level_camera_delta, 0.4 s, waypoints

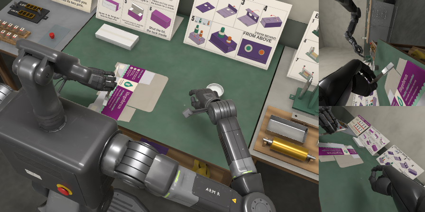R 153 1013 731, -9 98 18, -15 -20 97, 0, tips 32 78 95, 28 109 122, 5 40 64, -10 38 59, -22 37 54. L -177 1028 853, 54 68 48, -78 20 60, 8, tips 15 -34 124, 21 -58 125, 4 -56 125, -13 -51 121, -28 -54 109. Base. Camera 1976, 1 81 59, 100 -1 0

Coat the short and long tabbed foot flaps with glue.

R500501500500500500500t500500501i500500500m500500500r500500500l500500500 L518494506465490495492t501488496i500507498m500505497r500500500 B500500500
